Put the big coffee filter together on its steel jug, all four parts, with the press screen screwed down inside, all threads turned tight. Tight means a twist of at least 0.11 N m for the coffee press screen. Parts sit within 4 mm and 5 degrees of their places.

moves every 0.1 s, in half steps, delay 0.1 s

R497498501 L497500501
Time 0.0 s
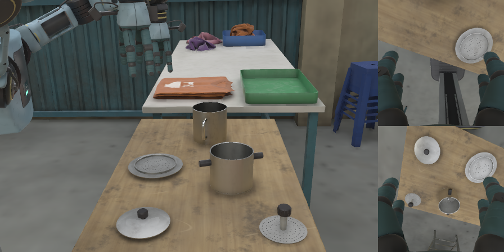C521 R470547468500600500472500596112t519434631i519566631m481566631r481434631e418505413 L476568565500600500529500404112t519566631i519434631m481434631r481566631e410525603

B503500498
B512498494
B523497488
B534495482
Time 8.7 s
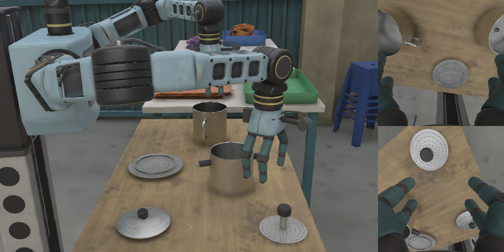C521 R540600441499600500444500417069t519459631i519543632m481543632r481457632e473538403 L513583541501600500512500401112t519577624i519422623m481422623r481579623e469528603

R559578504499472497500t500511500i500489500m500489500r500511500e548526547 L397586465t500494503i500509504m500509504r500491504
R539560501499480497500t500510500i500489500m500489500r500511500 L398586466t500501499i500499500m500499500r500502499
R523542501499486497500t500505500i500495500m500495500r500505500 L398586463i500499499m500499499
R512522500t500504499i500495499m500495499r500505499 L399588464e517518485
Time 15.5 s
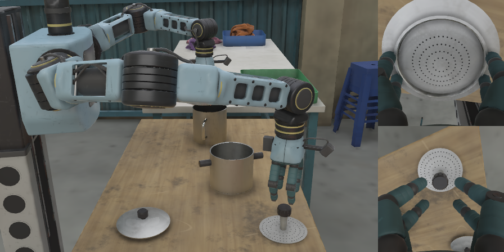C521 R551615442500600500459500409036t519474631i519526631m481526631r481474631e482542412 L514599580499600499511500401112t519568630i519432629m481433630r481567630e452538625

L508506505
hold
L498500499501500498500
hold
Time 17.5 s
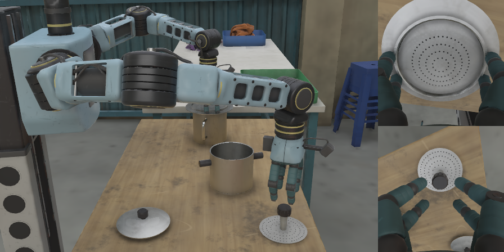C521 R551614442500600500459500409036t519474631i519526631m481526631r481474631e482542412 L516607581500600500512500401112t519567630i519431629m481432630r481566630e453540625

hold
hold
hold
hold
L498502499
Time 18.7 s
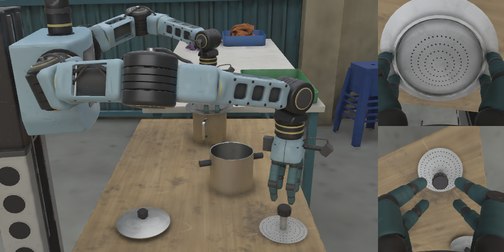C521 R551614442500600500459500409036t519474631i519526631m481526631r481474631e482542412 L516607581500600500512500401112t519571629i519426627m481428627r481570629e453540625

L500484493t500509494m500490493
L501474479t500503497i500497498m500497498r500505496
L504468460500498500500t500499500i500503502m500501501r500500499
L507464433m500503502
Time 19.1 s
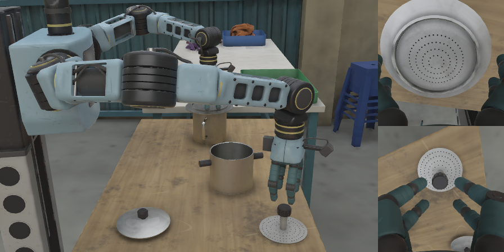C521 R551614442500600500459500409036t519474631i519526631m481526631r481474631e482542412 L516604578500600500512500401112t519579623i519419622m481420622r481579623e455538624

L509468408500496500500r500499501
L513476387500496500500
L514486374500496500500e566480423
L514494367500496500500
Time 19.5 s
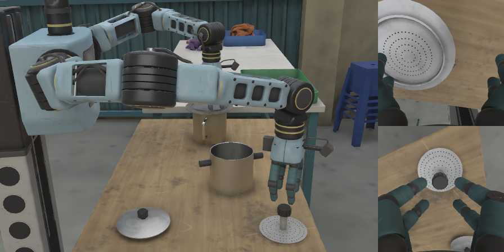C521 R551614442500600500459500409036t519474631i519526631m481526631r481474631e482542412 L518600562500600501514501401112t519578623i519422624m481422623r481578624e463535615

L513498364498496499500
L514502362498494499500
L514506362
L514508362498494499500
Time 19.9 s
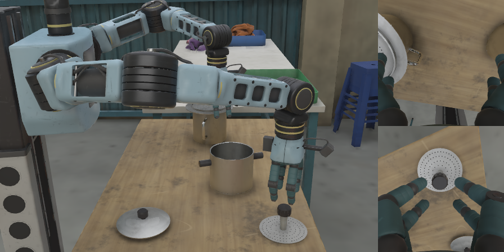C521 R551614442500600500459500409036t519474631i519526631m481526631r481474631e482542412 L521600543500600501516501401112t519578623i519422624m481422623r481578624e471534603

L514510362
L515512365498496499500
L516514368499496497500
L514516374499496497500
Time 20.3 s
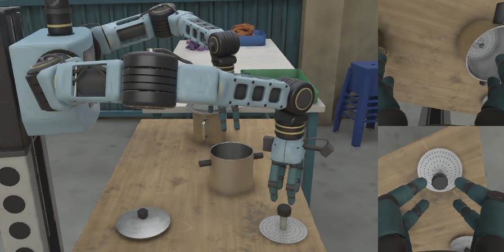C521 R551615442500600500459500409036t519474631i519526631m481526631r481474631e482542412 L524601521499600501519501402112t519578623i519422624m481422623r481578624e479536585

L512520384498496496500
L509522401497496498500
L507520422
L506518447
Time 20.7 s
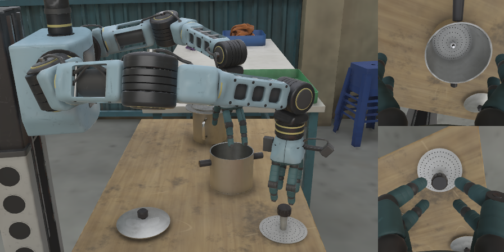C521 R551615442500600500459500409036t519474631i519526631m481526631r481474631e482542412 L526605500499600501521501402112t519578623i519422624m481422623r481578624e482541563

L504514467499498497500
hold
hold
hold
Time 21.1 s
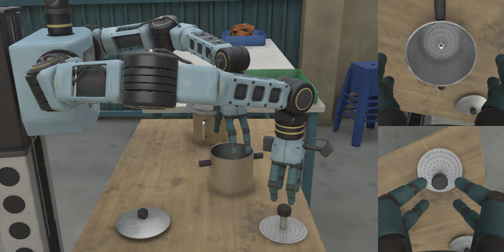C521 R551615442500600500459500409036t519474631i519526631m481526631r481474631e482542412 L527607496500600500522500402112t519578623i519422624m481422623r481578624e481543558

hold
L497504501
L497512501
L497524501
L498532503
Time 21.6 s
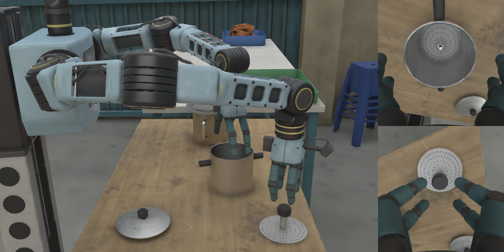C521 R551615442500600500459500409036t519474631i519526631m481526631r481474631e482542412 L527608496500600500522500402112t519578623i519422624m481422623r481578624e481543557

L498540503
L496542502
L496538502
L496530502
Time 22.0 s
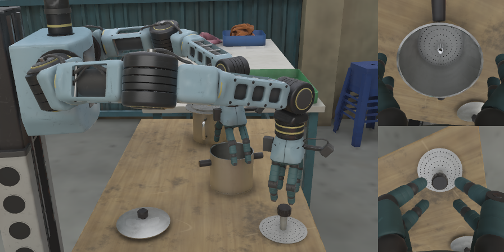C521 R551615442500600500459500409036t519474631i519526631m481526631r481474631e482542412 L527615496500600500522500402112t519578623i519422624m481422623r481578624e482547557

L498520503
L499512502
L497506501
hold
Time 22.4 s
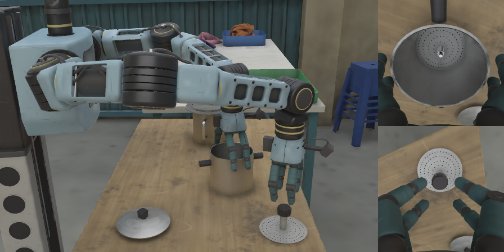C521 R551615442500600500459500409036t519474631i519526631m481526631r481474631e482542412 L527618496500600500522500402112t519578623i519422624m481422623r481578624e482548557

L496500502
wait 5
L496498502
hold
hold
hold
Lt500489507i500512507m500510507r500487507
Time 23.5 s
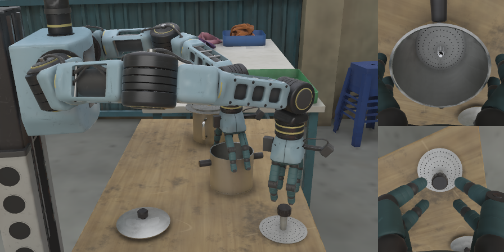C521 R551615442500600500459500409036t519474631i519526631m481526631r481474631e482542412 L526618496500600500522500402112t519578623i519422624m481422623r481578624e482549557

Lm500511507
Lt500489507i500512507m500511507r500487507
Lt500501500i500498499m500512504r500494502
Lt500494502i500510503m500509503r500493502
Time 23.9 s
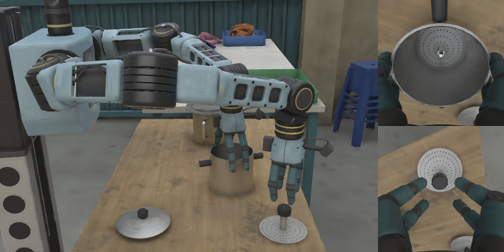C521 R551614442500600500459500409036t519474631i519526631m481526631r481474631e482542412 L526618496500600500522500402112t519571629i519428628m481429629r481569629e482548557

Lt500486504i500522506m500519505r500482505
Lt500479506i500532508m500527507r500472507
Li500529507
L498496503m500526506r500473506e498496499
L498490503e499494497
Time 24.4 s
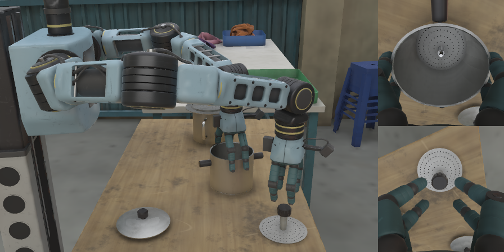C521 R551615442500600500459500409036t519474631i519526631m481526631r481474631e482542412 L526618496500600500522500402112t519568629i519431629m481432629r481567630e482548557

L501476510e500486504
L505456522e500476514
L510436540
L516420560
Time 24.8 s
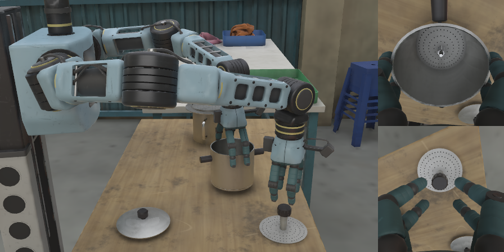C521 R551615442500600500459500409036t519474631i519526631m481526631r481474631e482542412 L527614498501600500522500402112t519565630i519434630m481436631r481563631e482546558

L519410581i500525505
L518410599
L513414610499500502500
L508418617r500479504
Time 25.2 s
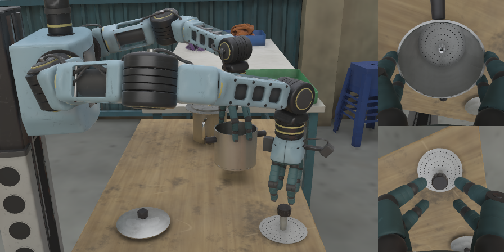C521 R551615442500600500459500409036t519474631i519526631m481526631r481474631e482542412 L531599512501600500522500402112t519564631i519436631m481438631r481562631e481537572

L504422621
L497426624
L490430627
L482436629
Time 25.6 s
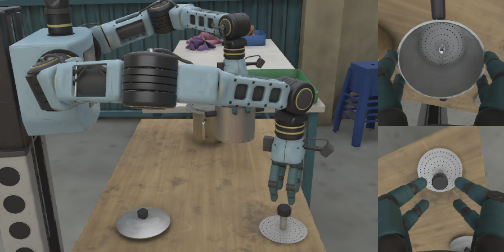C521 R551615442500600500459500409036t519474631i519526631m481526631r481474631e482542412 L531589529501600499522499402112t519564631i519436631m481438631r481562631e479533584

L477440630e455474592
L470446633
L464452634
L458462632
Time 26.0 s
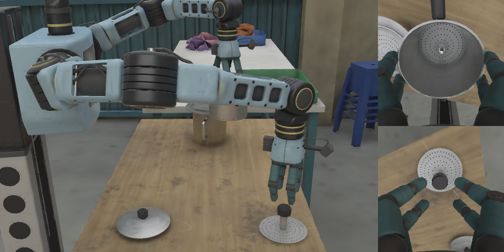C521 R551615442500600500459500409036t519474631i519526631m481526631r481474631e482542412 L527578553501600499522499402112t519564631i519436631m481438631r481562631e469528604

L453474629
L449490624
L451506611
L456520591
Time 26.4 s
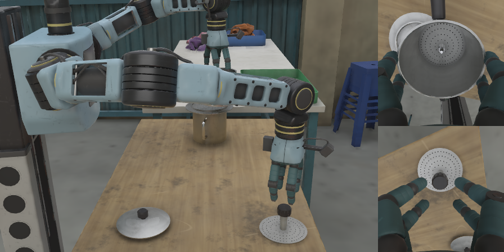C521 R551614442500600500459500409036t519474631i519526631m481526631r481474631e482542412 L520576573501600499522499402112t519564631i519436631m481438631r481562631e458530618

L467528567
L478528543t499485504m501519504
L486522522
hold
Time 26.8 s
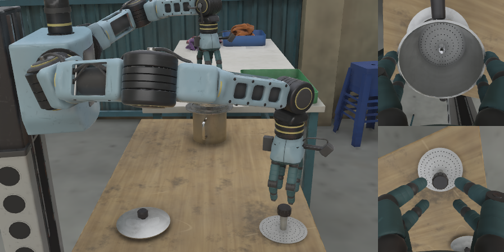C521 R551614442500600500459500409036t519474631i519526631m481526631r481474631e482542412 L516580581500600500522500402112t519564631i519436631m481438631r481562631e452533624

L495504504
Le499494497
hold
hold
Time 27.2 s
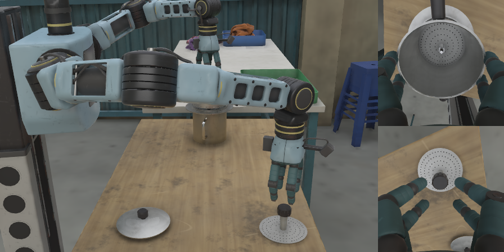C521 R551615442500600500459500409036t519474631i519526631m481526631r481474631e482542412 L516581582500600500522500402112t519564631i519436631m481437631r481562632e451533624

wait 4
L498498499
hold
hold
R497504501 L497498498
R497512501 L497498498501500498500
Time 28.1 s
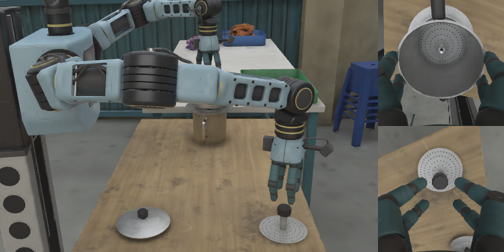C521 R551614442500600500459500409036t519474631i519526631m481526631r481474631e482542412 L516581582500600500522500402112t519564631i519436631m481438631r481562632e452532624

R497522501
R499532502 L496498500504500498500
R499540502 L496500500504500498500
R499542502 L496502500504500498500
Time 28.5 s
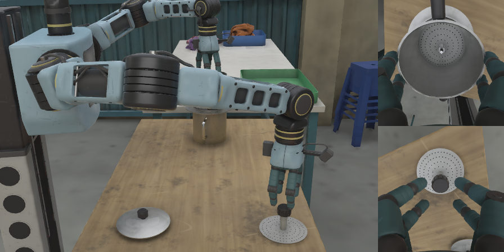C521 R551618442500600500459500409036t519474631i519526631m481526631r481474631e483544412 L515581582501600501522501402112t519564631i519436631m481437631r481562632e452532624

R498538499 L497506498
R498530499 L497508498
R498520499 L497510498
R497512501 L497510501
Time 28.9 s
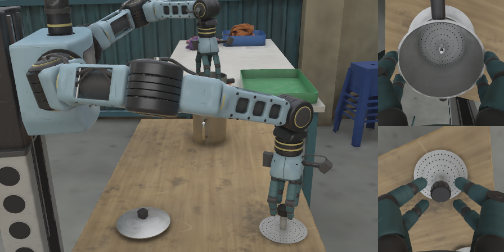C521 R551625442500600500459500409036t519474631i519526631m481526631r481474631e484547413 L515583581502600502522502402112t519564631i519435631m481437631r481562632e452533624

R497506501 L497508501
L497506501i501526505m501518504r501480504
hold
hold
hold
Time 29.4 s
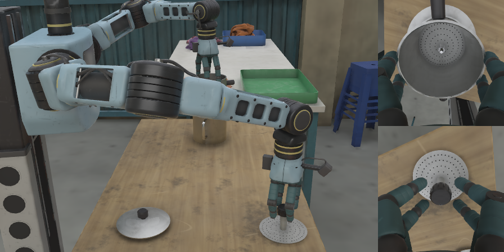C521 R551626442500600500459500409036t519474631i519526631m481526631r481474631e484547413 L515584581502600502522502402112t519564631i519435631m481437631r481562632e452533624

hold
hold
R498498499
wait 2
Rt500512500i500488500m500488500r500512500 Lt499492503i501513504m501509503r501490503
L497498501t500501500i500501500m500501500r500501500
Rt500512500i500488500m500488500r500512500 Lt500502500i500498500m500498500r500502500
Rt500503499i500495499m500495499r500505499 Lt500504499i500496499m500496499r500504499
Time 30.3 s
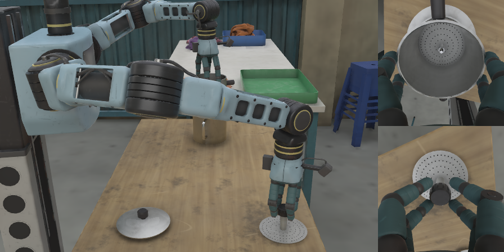C521 R551626442500600500459500409018t519483631i519518631m481518631r481482631e484547413 L515584581502600502522502402112t519565631i519434630m481436631r481563631e452533624

Rt500512495i500481492m500481492r500519492 L498494499t500509495i500490495m500490495r500510495
Rt500503499i500495498m500495498r500505498 L498490499t500514491i500487492m500485492r500516491
Rt500513495i500481491m500481491r500519491 L498478499t500510494i500490494m500489494r500512493
Rt500520489i500471481m500471481r500529481 L497468501t500505497i500495497r500507496
